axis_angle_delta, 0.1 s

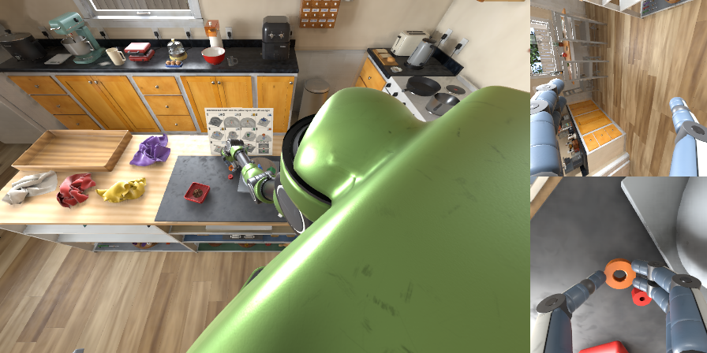R 640 -475 43, 0 0 -100, -100 -2 0, 31, tips 0 -24 145, 12 24 146, -12 24 146. L 408 408 267, 71 41 -57, -49 -28 -82, 126, tips 0 75 145, 12 -74 147, -12 -74 147. Base. Head -54 56. Camera 76 -59 922, 33 -45 -83, -81 -59 0

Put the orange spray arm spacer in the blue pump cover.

right position: -2.5 -0.9 4.6; rotation: 0.01 0.01 1.00 6.5; gripper: 1.7; thumb: 0.0 0.8 -0.2; index: 0.0 -0.6 -0.1; middle: 0.0 -0.6 -0.1
left position: 0.0 0.0 0.0
base: 0.0 0.0 0.0
